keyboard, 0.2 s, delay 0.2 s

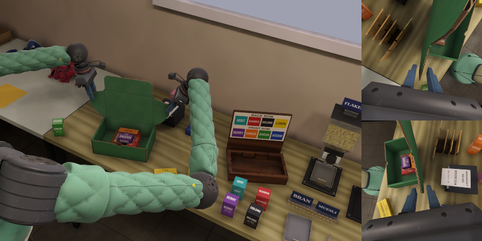R 0 949 1248, -53 84 10, 18 -1 98, 26. L -342 940 1311, 22 97 -4, -18 0 -98, 26. Base. Camera 1143, 3 63 78, 100 -5 0

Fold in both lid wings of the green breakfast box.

R> a1
